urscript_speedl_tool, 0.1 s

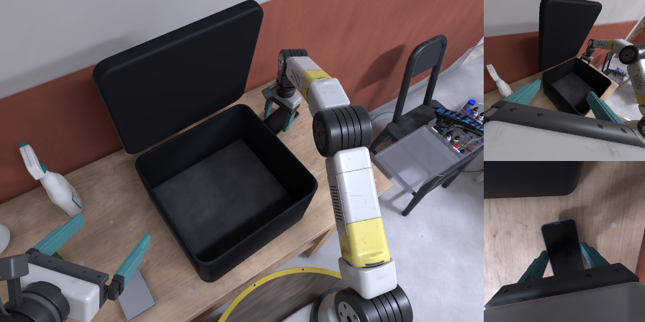R 159 952 736, -6 100 -7, -73 0 68, 77. L -198 547 182, 22 56 80, 96 2 -27, 110. Camera 1877, 3 86 51, 100 -4 0

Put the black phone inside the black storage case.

speedl(in_tool([0.033, -0.083, -0.215, -0.04, 0.00, 0.35]), a=5) # right
rq_move(101) # right
speedl(in_tool([-0.001, 0.001, -0.004, 0.00, 0.00, 0.00]), a=5) # left
rq_move(0) # left
